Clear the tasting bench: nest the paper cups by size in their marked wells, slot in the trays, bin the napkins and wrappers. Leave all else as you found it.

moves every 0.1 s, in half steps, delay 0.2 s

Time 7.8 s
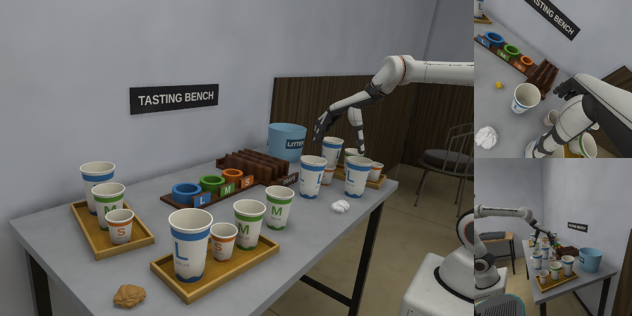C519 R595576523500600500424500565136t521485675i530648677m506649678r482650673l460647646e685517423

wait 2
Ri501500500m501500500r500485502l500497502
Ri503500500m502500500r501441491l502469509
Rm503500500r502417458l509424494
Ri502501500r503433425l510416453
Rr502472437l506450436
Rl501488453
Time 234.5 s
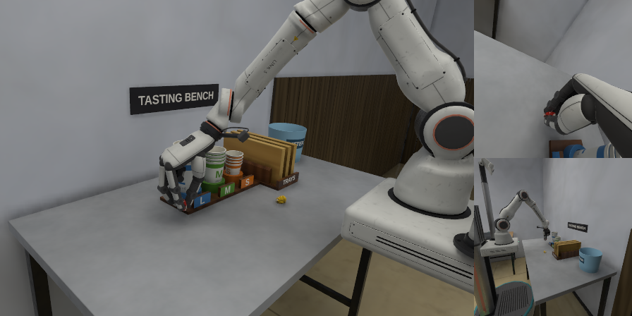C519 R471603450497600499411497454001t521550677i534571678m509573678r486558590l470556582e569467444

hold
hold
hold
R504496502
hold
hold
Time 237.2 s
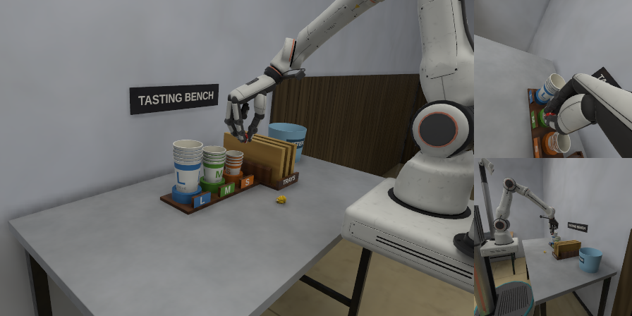C519 R515568505496600499402496480001t521550677i534571678m509573678r486558590l470556582e603453447

R562500590501522498500
R560500594501524498500
R556498594502524496500
R551498599503524497500
R549500600503526499500
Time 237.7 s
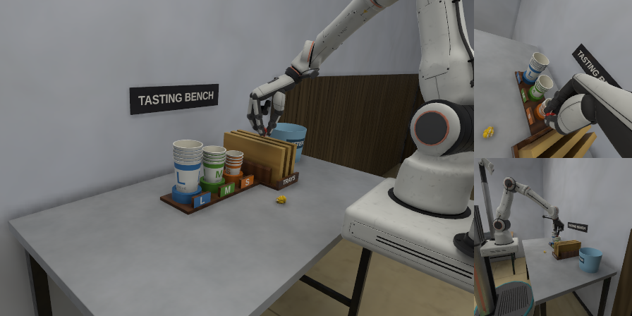C519 R532568530497600499400497500001t521550677i534571678m509573678r486558590l470556582e605455455

R548500602501528498500
R543498602503530497500
R541498603503532497500
R539498602503532499500
R541498603503532499500
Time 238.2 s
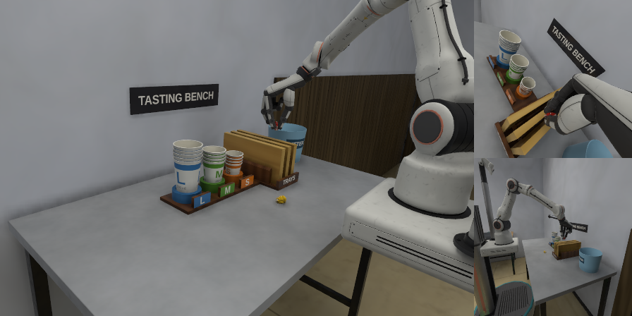C519 R545568560499600499404499528001t521550677i534571678m509573678r486558590l470556582e606460467

R541498601503534499500
R541498603504536500500
R540498600504536500500
R540498600503536497500
R540504600503538497500
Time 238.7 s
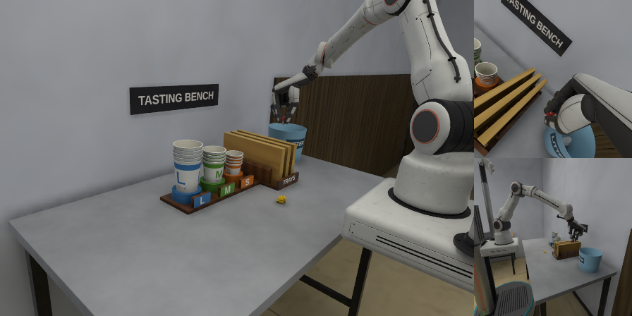C519 R555568585499600499416499554001t521550677i534571678m509573678r486558590l470556582e607468480

R538512595504538500500
R535528587504538500500
R530544573503538497500
R518566550503538497500
R510578527505534498500
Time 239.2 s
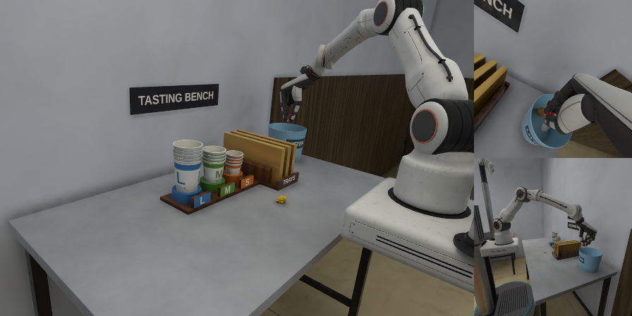C519 R565572611499600498440501580001t521550677i534571678m509573678r486558590l470556582e607480492

R501566507505522498500
R498544499
R499522497
hold
hold
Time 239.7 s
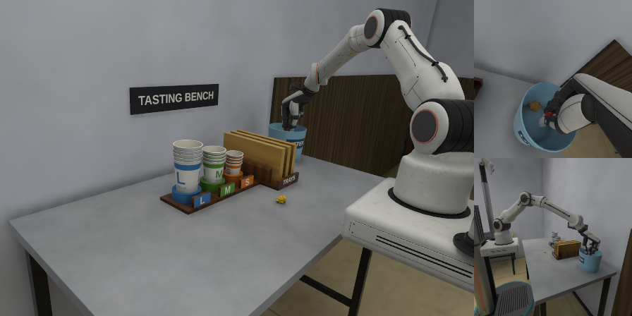C519 R567588617500600499457501590001t521550677i534571678m509573678r486558590l470556582e605485495

hold
R499500497
hold
R498500495
hold
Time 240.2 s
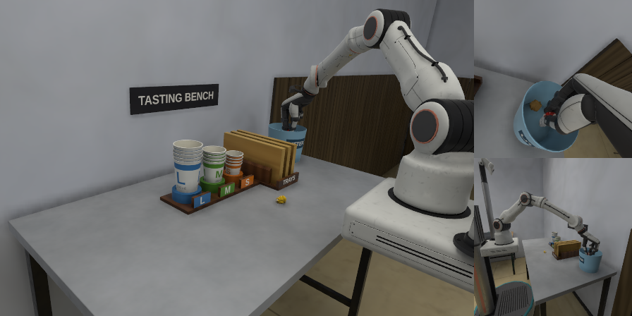C519 R566589617500600500457500590001t521550677i534571678m509573678r486558590l470556582e605485495

R497498497
R499498497
hold
hold
R501500498t500499500i501506502m500505501
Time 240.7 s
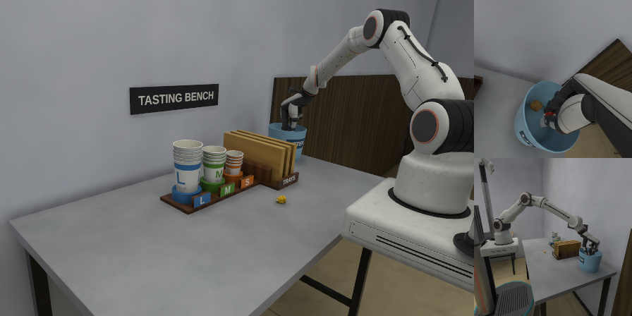C519 R566589616500600500457500590001t521550677i534571678m509573678r486558590l470556582e604485495

R501504498t500484501i502522503m500520501r500500502l501500502
R501498498t500470500i503537500m500535500r500500503l500500502
R500488496t500472499i499534498m499526499l500500502
R500474496m499520498r500499502
R500462496i498509498m500510499
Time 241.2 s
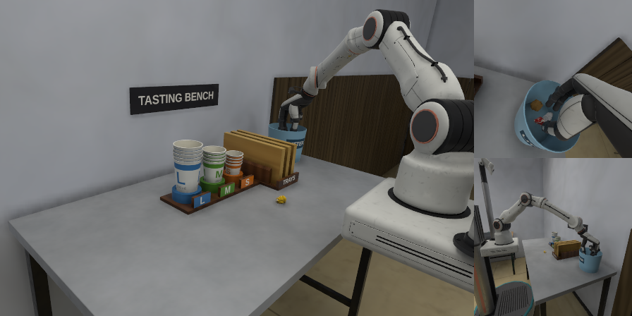C519 R566589616500600500457500590061t521523678i536606679m509605679r486558593l469556584e604485495

R499440484500504500500t500499500m500506500
R494422464500508500500
R489430433500512500500
R487454408500514500500
R483478393498514499500
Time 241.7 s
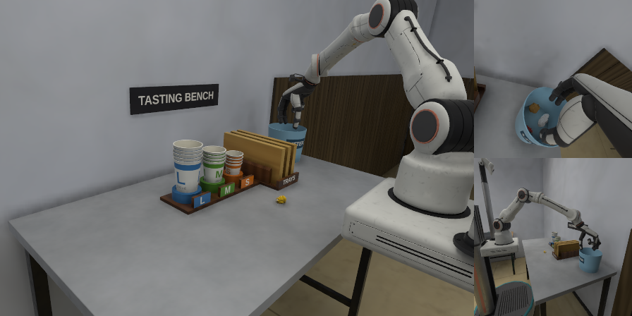C519 R565574609499600501462499593076t521518677i534615678m509615678r486557594l469556584e605474486

R484490391499512497500
R481498388499512497500
R482500386498514499500
R484502387496514498500
R485502389496514498500
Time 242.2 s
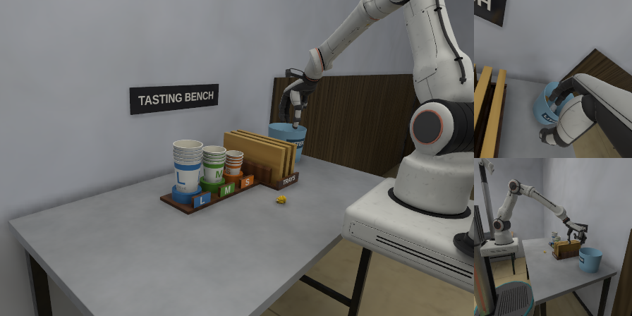C519 R560572578499600503476497597076t521518677i534615678m509615678r486557594l469556584e605458463

R484502387496514498500
R482502386496514498500
R483502389498514499500
R483504389498514499500
R483504389496514498500
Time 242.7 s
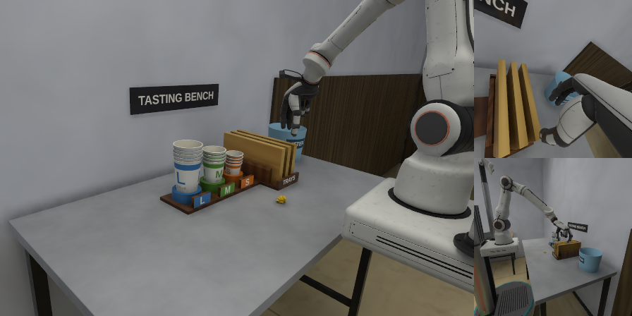C519 R557572551499600503489497599076t521518677i534615678m509615678r486557594l469556584e609451443

R483504389496514498500
R483504389496512498500
R485506389496512498500
R485510389496514498500
R484518391496514500500
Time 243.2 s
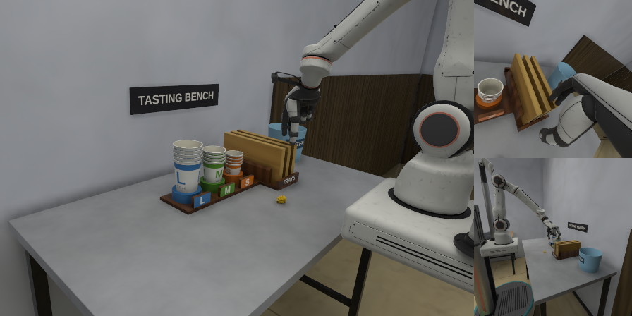C519 R552572522500600504502496600076t521518677i534615678m509615678r486557594l469556584e616448428

R486538401496514500500
R489560414496514498500
R492584437495512497500
R495600458496512500500
R499606479496514500500
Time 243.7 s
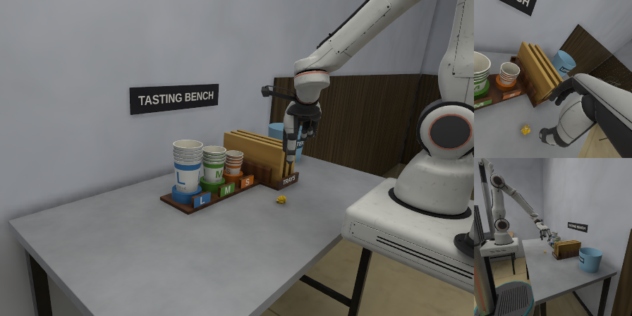C519 R549584497501600504515496599076t521518677i534615678m509615678r486557594l469556584e613449428

R502604492497514501500
R501580498497510501500
R503554499
R503526499
R503508499
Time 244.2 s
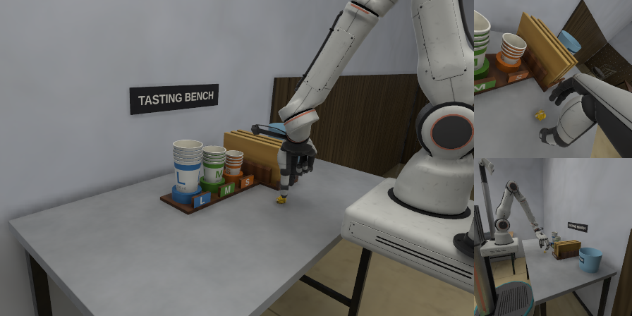C519 R548608495501600502525498597076t521518677i534615678m509615678r486557594l469556584e589455439

R500498500502500501500
hold
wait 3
R504498502
hold
R504498502
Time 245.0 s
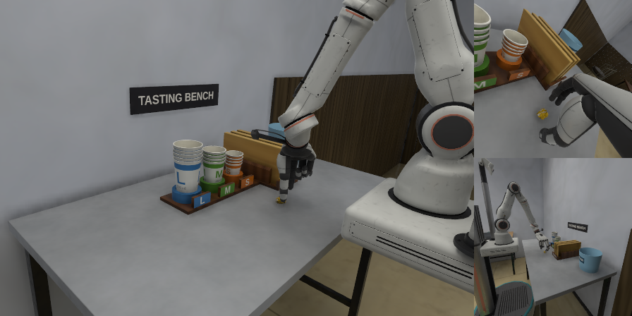C519 R548609495501600503525497597076t521518677i534615678m509615678r486557594l469556584e588455439

hold
hold
R495514502t500503500i500498501m500498500
R489528504t500508500i500492501m500492500
R489532504t500513500i500488500m500488500
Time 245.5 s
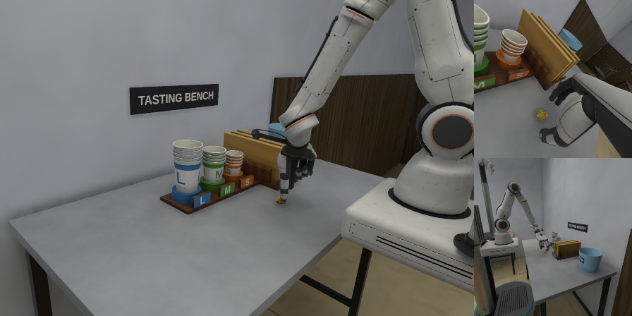C519 R548610495501600503525497597075t521519677i534615678m509615678r486557594l469556584e587456440

R494528504t500511500i500487500m500488500
R497520501t500509500i500494500m500495500
R500514500t500503500i500494500m500495500
Rt500499500i500499500m500499500
Rt501506498i499495499m500495499r500501498
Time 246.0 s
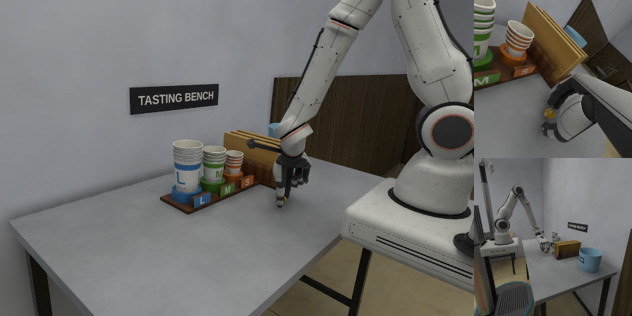C519 R546617496501600503525497597045t521533677i534600678m509601678r486557594l469556584e580460443

Rt501514497i499492498m500493498r500500496l501500496
Rt501517496i499491498m500491497r500500496l501501496
Rt500508499i500495500m500496499r500500496l501501496
Rt499494503i501501502m500500502r500500504l500499504
Rt499494503i501500501m500500502
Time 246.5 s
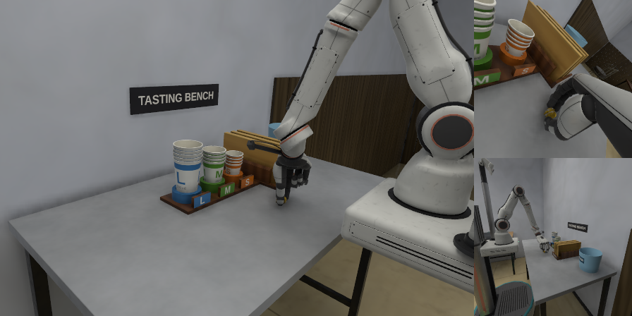C519 R546617496501600503525497597022t522548674i533590677m509592676r486557589l470557580e579460443

Rt500499502i500497501m500498502
Rt500504500i500495500m500496500
Rt500505500i500495500m500495500
Rt500505500i500494500m500495500
Rt500504500i500495500m500495500
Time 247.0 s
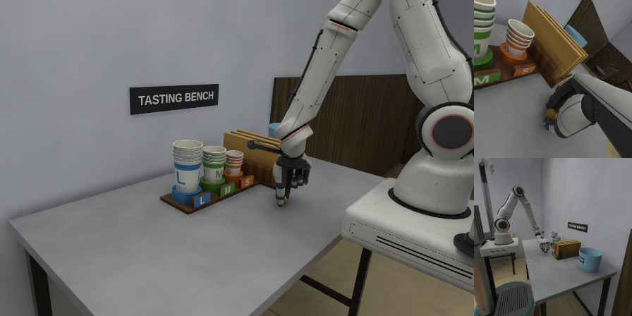C519 R546617496501600503525497597020t521546677i534587678m509588678r486557594l470555585e580460443

Rt500505500i500494500m500495500
Rt500505500i500494500m500494500
Rt500506500i500494500m500494500
Rt500506499i500493499m500494499
Rt500508499i499493499m500493499
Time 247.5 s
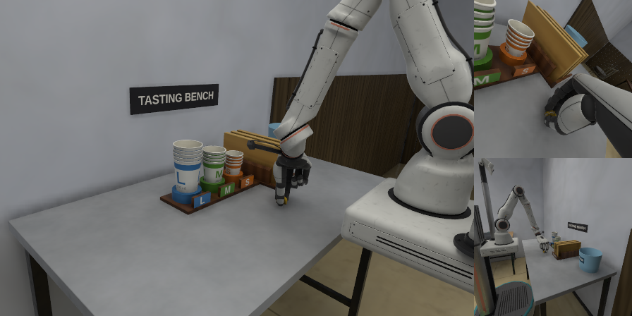C519 R546617496501600503525497597008t521550677i534578679m509581679r486557594l470555585e580460443

Rt500507499i499493499m500494499
Rt500507499m500494499
Rt500502499m500493499
Rt500504499m500496499
Rt500506498m500498498r500500498l500500499
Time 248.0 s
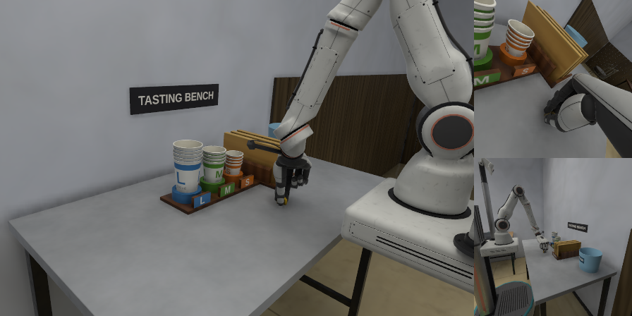C519 R546617496501600503525497597000t521553678i534572679m509575679r486557594l470555585e580460443

Rr500501497l501501498
Rl501501497
Rr500500498
hold
hold
R502488501
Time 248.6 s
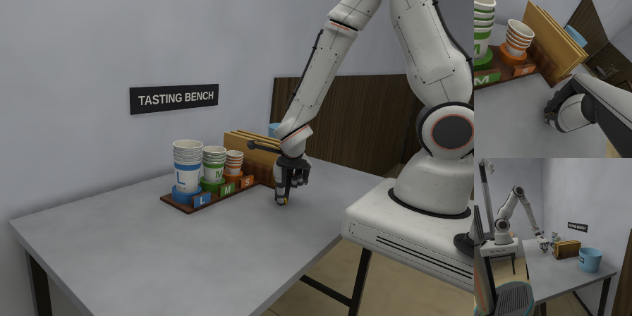C519 R546617496501600503525497597000t521553677i534572678m509576678r486557591l470556582e580460443

R502470501r499501499
R500448500
R500434500
R500440500
R502460501
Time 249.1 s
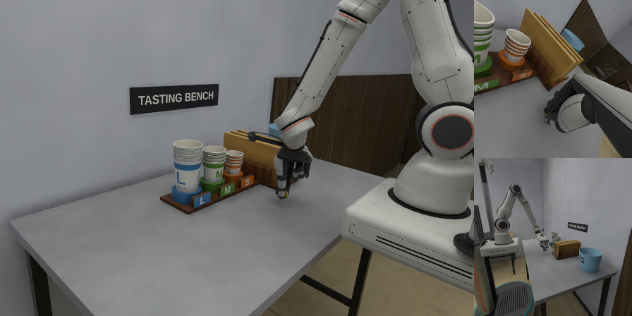C519 R546607496501600503525497597000t521553677i534572678m509576679r486558590l470556582e589455439

R502480501
hold
hold
hold
R500482500500498500500
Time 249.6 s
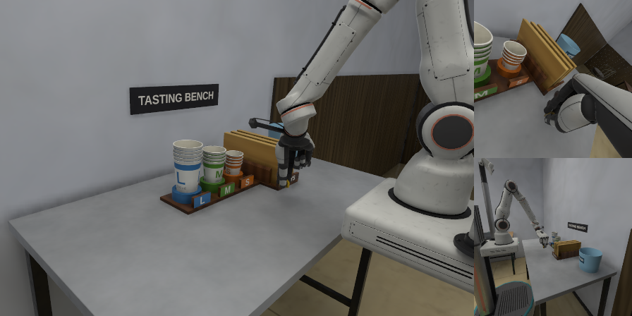C519 R546602496501600503525497597000t521553677i534572678m509576679r486558590l470556582e594453437

R500462500500496500500
R502432501500492500500
R504410506498488499500
R506398520498486499500
R507404536498486499500
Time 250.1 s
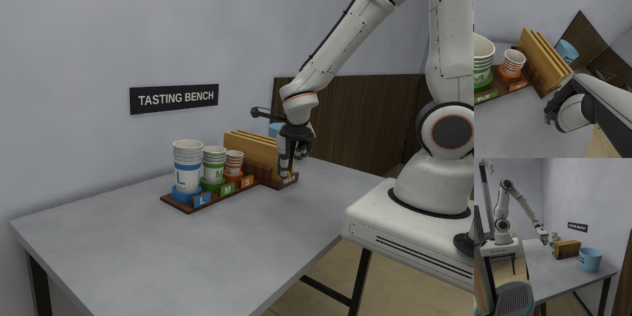C519 R546588496501600503519497598000t521553677i534572678m509576679r486558590l470556582e607449431

R511422562499486502500
R514440584499486502500
R518466599500488500500
R519482606501488498500
R520494609503486499500
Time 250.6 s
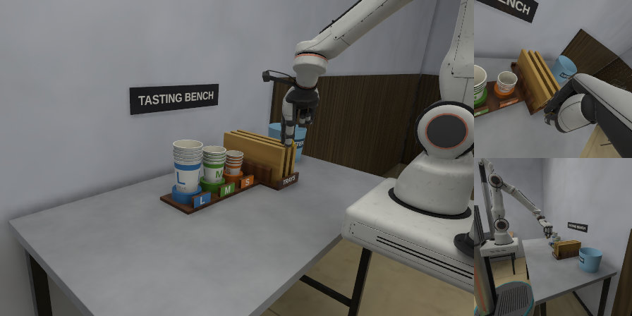C519 R549570514500600501506499600000t521553677i534572678m509576679r486558590l470556582e618448426

R519498606502486501500
R519498606502488501500
R521498607504488502500
R521498607504486502500
R521498607504486502500
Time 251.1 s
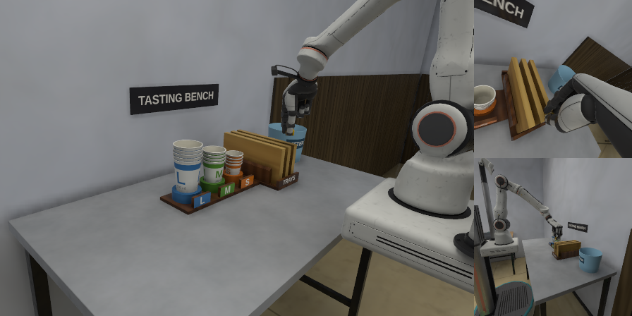C519 R554569543500600500493500600000t521553677i534572678m509576679r486558590l470556582e610450438

R519498606504488500500
R521498607504488500500
R521498607504488502500
R521498607502488501500
R521498607502486501500
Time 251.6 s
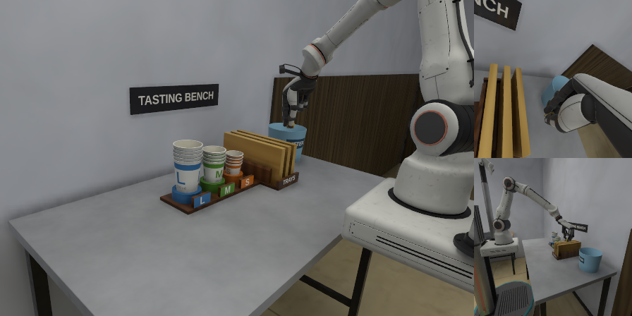C519 R559568572500600500480500598000t521553677i534572678m509576679r486558590l470556582e606456457

R519500606504486502500
R520502604504488502500
R519508606504488502500
R517526601502486501500
R516546589502486501500
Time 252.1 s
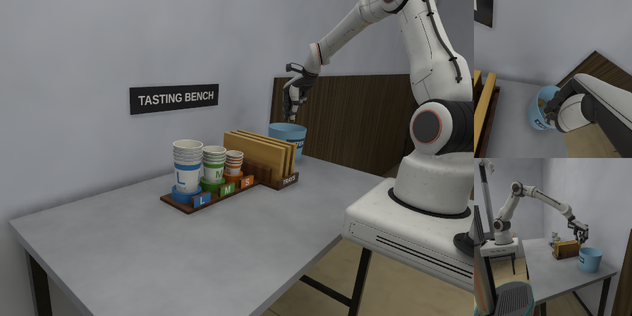C519 R564568601501600500467501594000t521553677i534572678m509576679r486558590l470556582e605468479

R511572562504488502500
R506586534503490503500
R501576512504494502500
R499550502504498502500
R497524497
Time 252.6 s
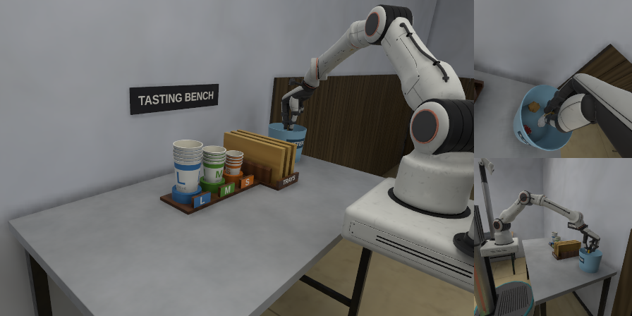C519 R567586617501600499457501590000t521553677i534572678m509576679r486558590l470556582e605484495

hold
hold
hold
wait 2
R500498496
R498498495
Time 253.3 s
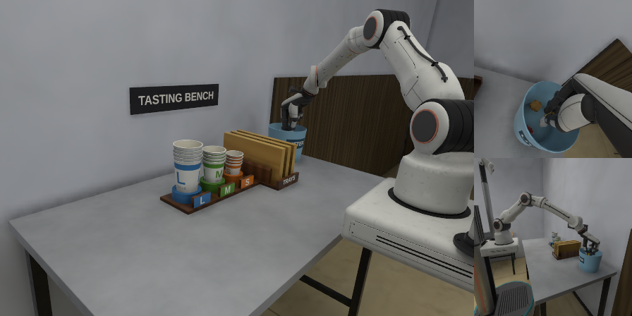C519 R566589617500600500457500590000t521553677i534572678m509576679r486558590l470556582e605485495

R498498495
hold
hold
hold
R501500498t500502500i500502501m500501500
R501504498t500486501i502520503m500518501r500500502l500499501
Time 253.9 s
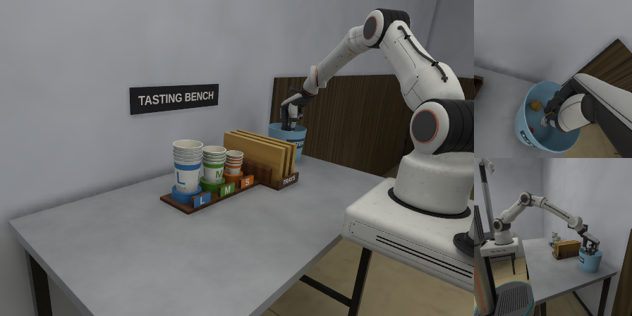C519 R566589616500600500457500590000t521553677i534572678m509576679r486558590l470556582e604485495

R502498496t500468500i503537501m500532500r500500503l500499502
R502486496t500465499i500536499m499534499r500500503l500500502
R501474498t500476499i498526496m499522499l501500502
R500464496t500490499i497513497m500511499
R504444482
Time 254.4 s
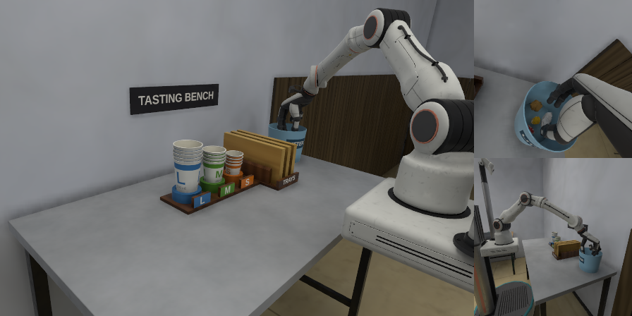C519 R566587616500600500457500590074t521518677i535613680m509614678r486558593l470556584e605484495

R509426467i500502499
R516422450r500499500
R521428437
R521436430
R519444430
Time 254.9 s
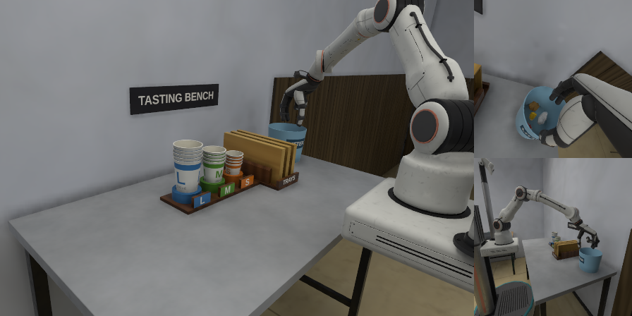C519 R569570607500600501457499590082t521515677i534618678m509618678r486557594l470555585e607471483

R515460448
R510474465
R506488483
hold
hold
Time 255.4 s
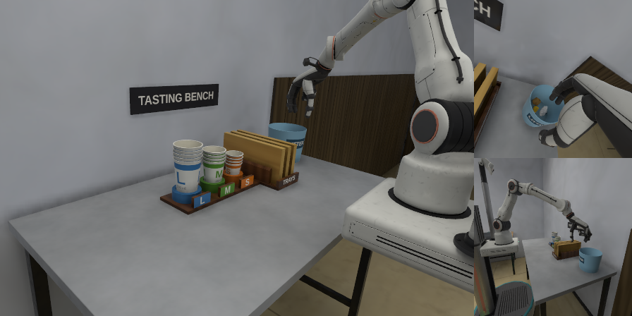C519 R573561595500600501457499590082t521515677i534618678m509618678r486557594l470555585e610462471

hold
R500498496
hold
hold
hold
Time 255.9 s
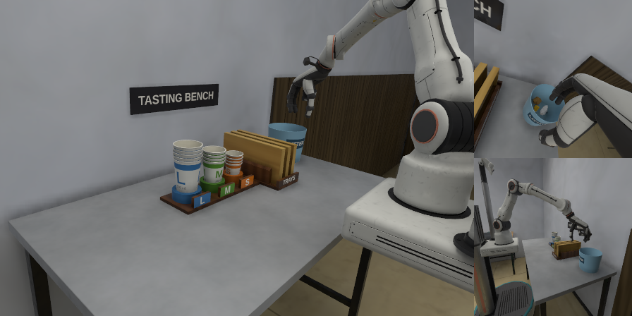C519 R573561595500600500457500590082t521515677i534618678m509618678r486557594l470555585e610462472

hold
hold
hold
hold
hold
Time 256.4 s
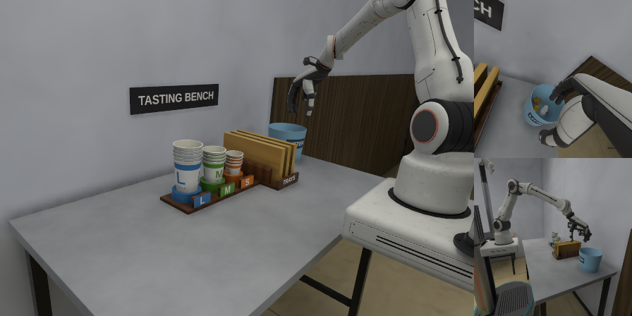C519 R573561595500600500457500590082t521515677i534618678m509618678r486557594l470555585e610462472

hold
hold
hold
hold
hold
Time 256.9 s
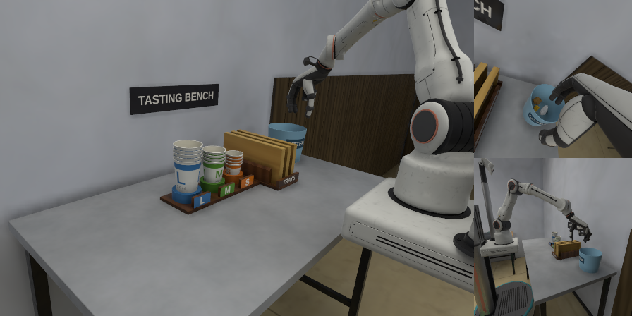C519 R573561595500600500457500590082t521515677i534618678m509618678r486557594l470555585e610462472

done
